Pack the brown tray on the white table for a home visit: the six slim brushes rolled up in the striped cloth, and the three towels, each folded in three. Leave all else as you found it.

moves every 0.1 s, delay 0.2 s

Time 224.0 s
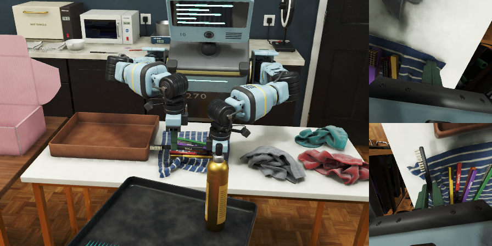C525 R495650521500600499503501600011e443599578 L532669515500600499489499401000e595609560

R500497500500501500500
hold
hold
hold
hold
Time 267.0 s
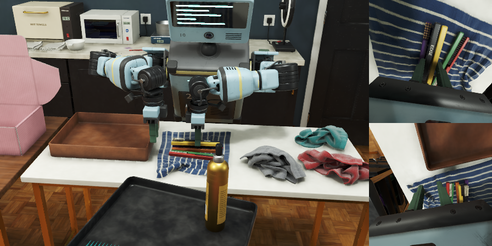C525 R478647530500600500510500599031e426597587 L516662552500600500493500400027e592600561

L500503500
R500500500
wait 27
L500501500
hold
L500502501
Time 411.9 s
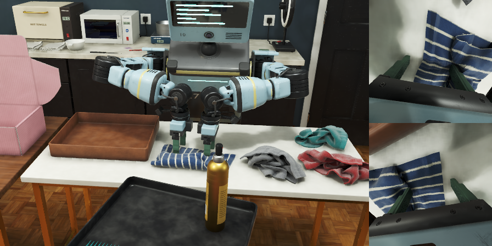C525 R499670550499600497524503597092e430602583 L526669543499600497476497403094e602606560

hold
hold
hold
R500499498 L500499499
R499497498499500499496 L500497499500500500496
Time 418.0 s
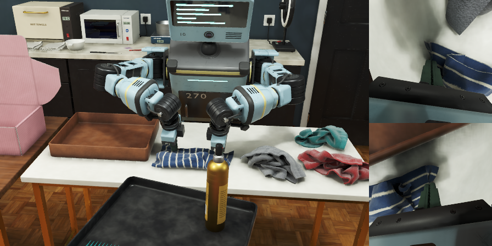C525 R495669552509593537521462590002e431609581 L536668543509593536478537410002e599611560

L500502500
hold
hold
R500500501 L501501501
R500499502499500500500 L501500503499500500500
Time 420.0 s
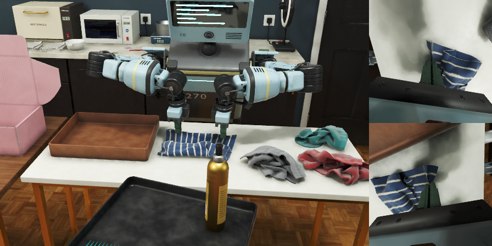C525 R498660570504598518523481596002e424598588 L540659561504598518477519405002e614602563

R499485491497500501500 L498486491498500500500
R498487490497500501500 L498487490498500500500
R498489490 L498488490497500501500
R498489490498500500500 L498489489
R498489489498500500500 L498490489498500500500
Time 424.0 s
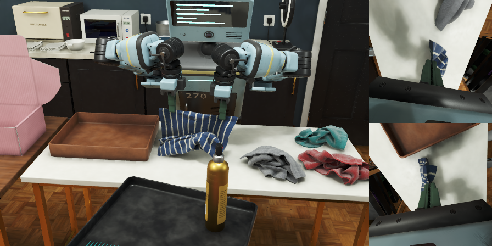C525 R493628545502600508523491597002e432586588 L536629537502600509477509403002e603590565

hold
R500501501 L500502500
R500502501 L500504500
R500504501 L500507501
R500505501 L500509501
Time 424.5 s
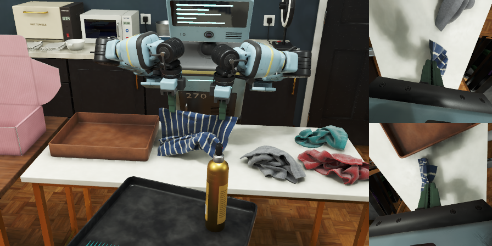C525 R493628546502600508523492597002e432586588 L535630537502600509477509403002e603590565

R500507501e499500501 L501512501e503503499
R500508501 L501514501e504502500
R500508502 L501515502
R500508504 L500514503
R501509506 L501513504
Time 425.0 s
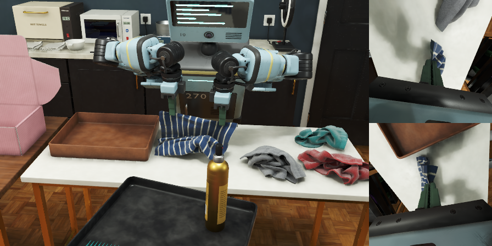C525 R493631546502600508523492597002e431586588 L536636538502600509477509403002e604591565

R501509508 L502512506
R502509511 L502510508
R502509513 L502508510
R502509514 L502508511
R503509514 L502508511
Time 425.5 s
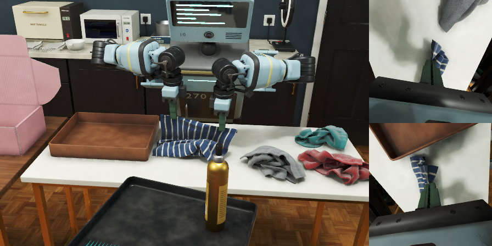C525 R494636551502600508523492597002e429588588 L536642541501600508477509403002e607595564

R503509514 L503508511
R502510514e496499503 L503507511
R502511514 L502507511
R503511513 L502508511
R503511513 L502508511
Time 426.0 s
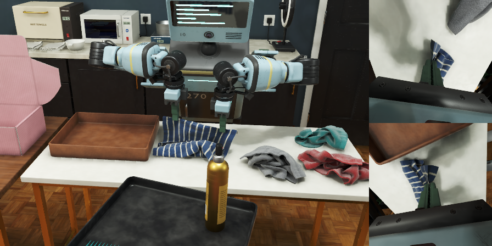C525 R496642558502600508523492597002e426589590 L537646547502600509477509403002e611596564

R502511513 L503508512
R502511513 L502508512e504500501
R503511513 L502508512e504500501
R502512513 L502508512e505501501
R502513512 L502509511e505501501
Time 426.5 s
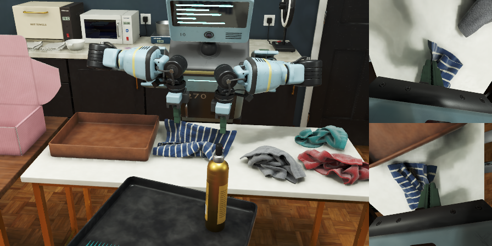C525 R497647565502600508523492597002e425591590 L539651553502600508477509403002e613597564

R502513511 L502510510e504504500
R503513510 L502510510e504504500
R503514510 L502511510
R502515510 L502511510
R501515510 L502511510
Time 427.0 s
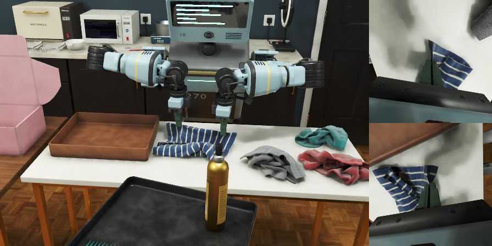C525 R498655571502600508523492597002e424593590 L540656559502600509477509403002e616599565

R501514509 L502510509
R502512508 L501509508
R502511507e500501499 L501508507
R501508505 L501506505
R501504503 L501504503
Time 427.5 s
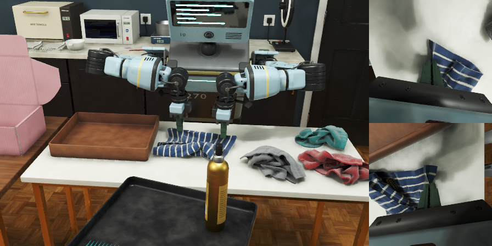C525 R499662576502600508523492597002e423596589 L541661564502600509477509403002e617601564

R500502501501500500500
R500501500
hold
hold
R500500501 L500500501
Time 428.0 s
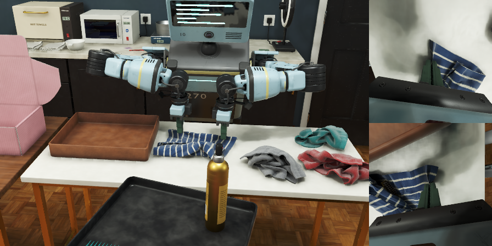C525 R500664577502600509523491597002e424597588 L541663565502600509477509403002e617602564

R501501503 L501501503
R502502506501500500500 L501502506501500499500
R503502508502500500500 L502503508502500499500
R503503510502500499500 L503504511502500499500
R503504512502500499500 L504504512503500500500
R503504512503500499500 L503504513503500500500
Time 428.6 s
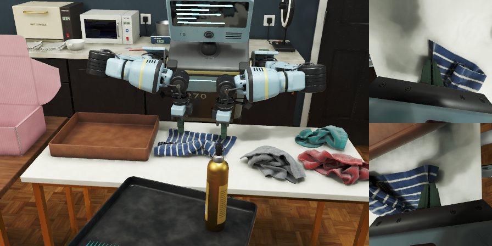C525 R501665580502599511523489597002e424597588 L542664568503599510477511403002e617602564

R504505512 L503504513503500500500
R503505511502500500500 L503505512502500499500
R503505510502500500500 L503505511502500499500e500500500
R503504508502500499500 L502504509e501500500
R502503506502500499500 L502503507501500500500e502499501
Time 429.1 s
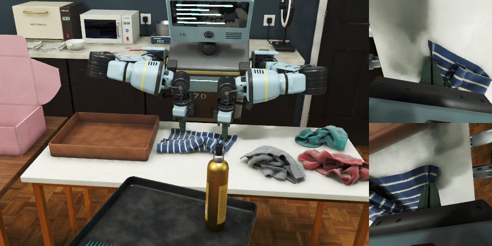C525 R502667586503599515523485596002e425599587 L544666575504599515477515404002e619604564

R501503505 L502503505501500500500e502502500
L501501503501500500500e500502500
R501500501
hold
hold
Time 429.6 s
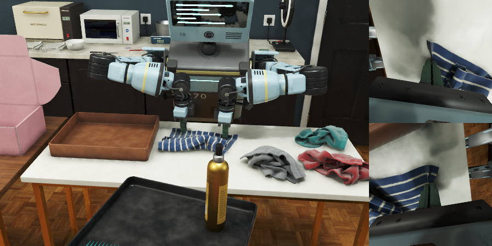C525 R503668589504598517523483596002e425600586 L545668578504598517477517404002e619605564

hold
hold
L500500501
L500500501500500500510
L500500501500500500506
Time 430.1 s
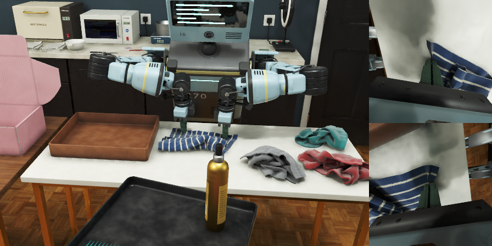C525 R503668589504598517523483596002e425600586 L545668578504598517477517404002e619605564

L500499501500500500508
L501499501
L501498501500500500506
L500496501
L500493500499500500503
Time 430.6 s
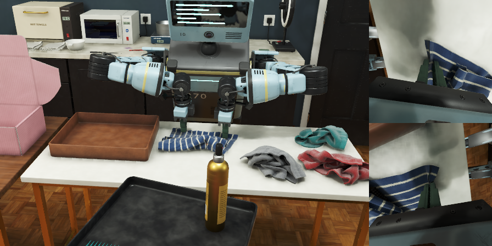C525 R503668589504598517523483596002e425600586 L545667578504598517477517404015e620604565

L500491499498500500500
L500489496497500501500
L500487493497500501500
L500485490496500501506
L500486487495500501500
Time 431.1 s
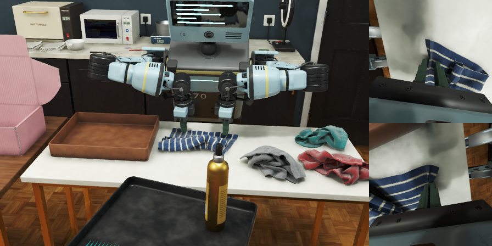C525 R503668589504598517523483596002e425600586 L545663577503599514477514404018e620602565

L500486485495500501503
L501486484495500501500e502490504
L501487485495500501500e502490504
L501489487496500501500e503494503
L500491490497500501503e502496502
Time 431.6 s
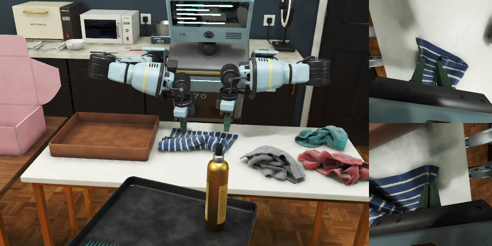C525 R503669589504598517523483596002e425600586 L545655570501600505477505403027e622598567

L500495493497500500500e501497501
L500497496498500500500e500497501
hold
hold
hold
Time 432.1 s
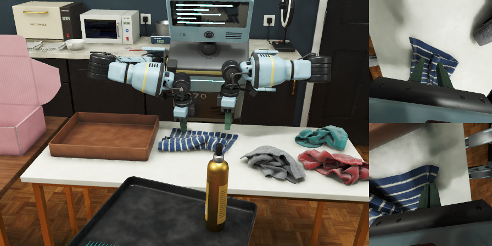C525 R503668589504598517523483596002e425600586 L545652566500600500477500403030e622595568

L499502499
L498505498500500500505
L495509496
L493512495500500500505
L492514495
L492515494500500500503
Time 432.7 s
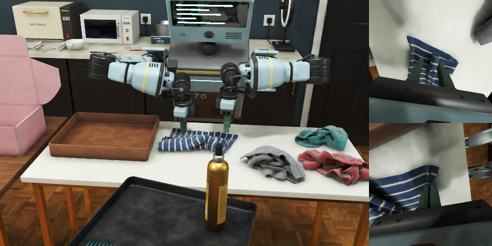C525 R503668589504598517523483596002e425600586 L544654564500600500477500403039e621596567

L494515494
L495515495
L496514498
L498513499
L500512500
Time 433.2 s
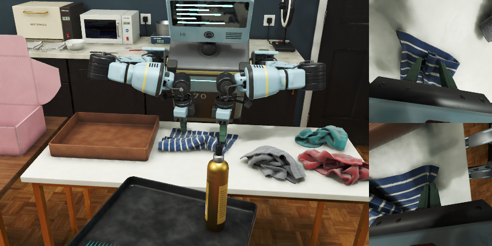C525 R503668589504598517523483596002e425600586 L540662562500600500477500403042e617601565

L500511500e498503499
L500508500e499499500
L500505500
hold
hold
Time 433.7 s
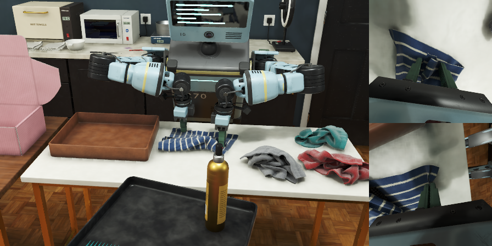C525 R503668589504598517523483596002e425600586 L540668562500600500477500403042e616603564

hold
L500500500500500500497
hold
L500500500500500500497
L500500500500500500497
hold
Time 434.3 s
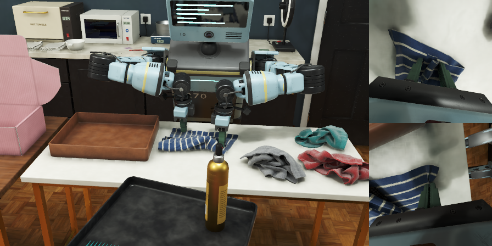C525 R503668589504598517523483596002e425600586 L540668562500600500477500403038e617603564

L500500500500500500497
hold
L500500500500500500497
hold
hold
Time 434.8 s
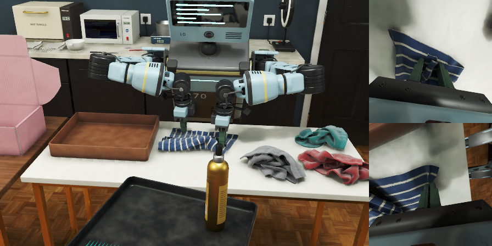C525 R503668589504598517523483596002e425600586 L540668562500600500477500403030e617603564

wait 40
L500500500500500500497
hold
L500500500500500500497
hold
L500500500500500500497
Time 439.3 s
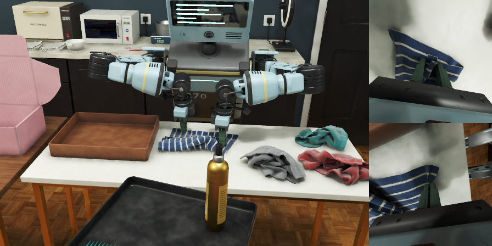C525 R503668589504598517523483596002e425600586 L540668562500600500477500403024e617603564

hold
L500500500500500500497
hold
L500500500500500500497
hold
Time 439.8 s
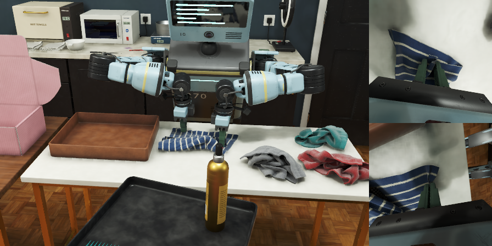C525 R503668589504598517523483596002e425600586 L540668562500600500477500403018e617603564

hold
hold
L500500500500500500497
hold
L500500500500500500497
hold
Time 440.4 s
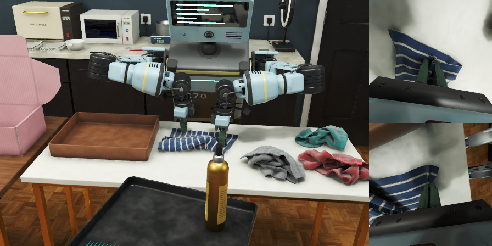C525 R503668589504598517523483596002e425600586 L540668562500600500477500403012e617603564

L500500500500500500497
hold
hold
hold
L500500500500500500497
hold
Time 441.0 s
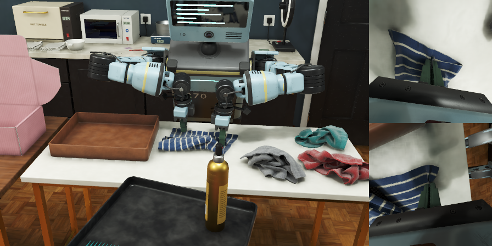C525 R503668589504598517523483596002e425600586 L540668562500600500477500403004e617603564

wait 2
L500499499
L500497498500500500507
L500495496
L500492495
L501490493
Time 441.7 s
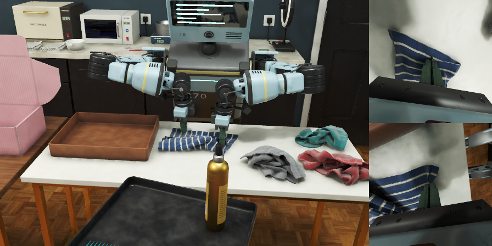C525 R503668589504598517523483596002e425600586 L540667561500600500477500403003e617603564

L501489492
L500488492
L500488491
L500489490
L500490489
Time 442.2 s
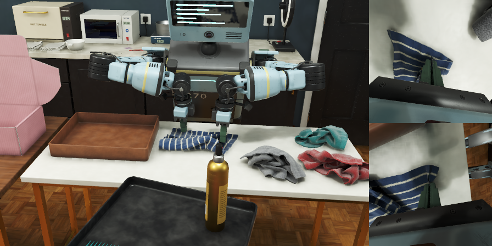C525 R503668589504598517523483596002e425600586 L540662557500600500477500403003e617601564

L499491489
L499491489
L499491488
L499492488
L500493490
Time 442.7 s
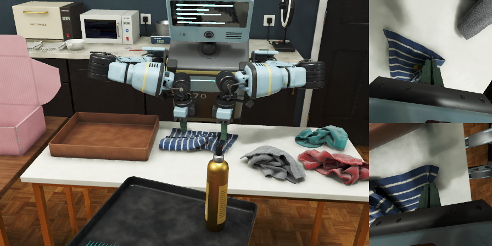C525 R503668589504598517523483596002e425600586 L540656551500600500477500403003e616599565

L500494492
L499495494
L499497496
hold
hold
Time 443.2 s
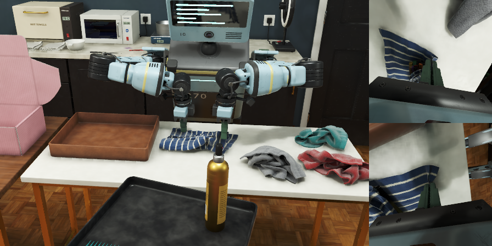C525 R503668589504598517523483596002e425600586 L539653546500600500477500403003e615599564

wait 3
R500500501500500500510
R500500501500500500506
R500499501500500500506
R500498501
R500497501500500500504
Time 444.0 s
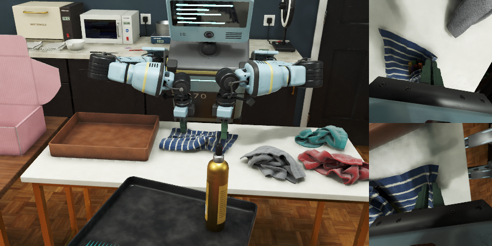C525 R503668589504598517523483596006e425600586 L539653546500600500477500403003e614599564

R500495501499500500500
R499492499498500501500
R499488496498500501500e500490503
R498487493498500501505e499489504
R495487489497500501500e496492505
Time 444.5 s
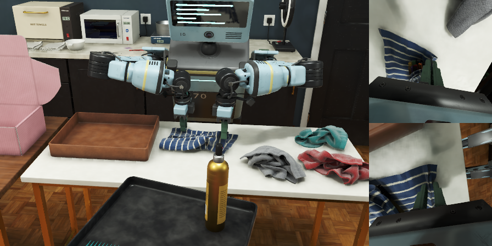C525 R503666590504599515523484596016e425598587 L539653546500600500477500403003e614599564

R492487485497500500503e494493507
R491487481497500500500
R490487479496500501504
R489488478496500501500
R488488477496500501504
